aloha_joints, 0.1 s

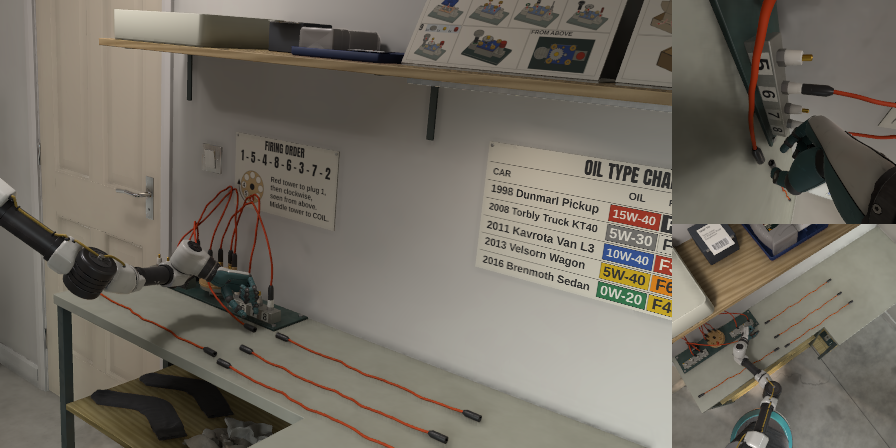R joints 3 55 71 -3 -62 24, 338 -769 853, -44 -62 -65, 82 -57 0, 14, tips 15 26 124, 15 68 126, 7 44 74, -10 40 66, -21 39 59. Torso joints 316. Base. Camera -1494 -1263 1595, 96 14 -25, 16 -98 6
[0.053, 0.968, 1.232, -0.057, -1.086, 0.411, 0.15, 0.015, 0.026, 0.124, 0.015, 0.068, 0.126, 0.007, 0.044, 0.074, -0.010, 0.040, 0.066, -0.021, 0.039, 0.059, 0.316, 0.000, 0.000, 0.000]

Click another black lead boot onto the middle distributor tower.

[0.066, 0.944, 1.207, -0.082, -1.068, 0.409, 0.15, 0.015, 0.027, 0.124, 0.015, 0.067, 0.125, 0.007, 0.043, 0.073, -0.010, 0.040, 0.065, -0.021, 0.039, 0.060, 0.316, 0.000, 0.000, 0.000]
